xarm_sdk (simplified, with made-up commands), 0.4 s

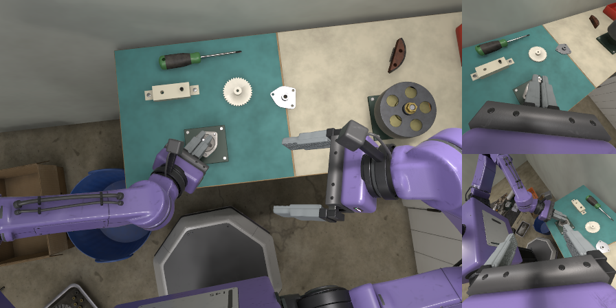R 323 -212 359, 12 76 -64, 91 -34 -22, 94. L 436 -84 108, 55 -53 -65, -69 -72 -1, 6. Camera 320 -127 930, 9 -1 -100, -19 -98 -1
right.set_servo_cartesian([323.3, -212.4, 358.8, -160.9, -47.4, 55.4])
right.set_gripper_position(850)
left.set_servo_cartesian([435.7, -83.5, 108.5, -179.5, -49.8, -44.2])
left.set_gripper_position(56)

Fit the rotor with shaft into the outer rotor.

right.set_servo_cartesian([323.3, -212.2, 358.8, -160.9, -47.4, 55.6])
left.set_servo_cartesian([436.2, -82.5, 95.8, -180.5, -49.6, -43.3])
left.set_gripper_position(0)
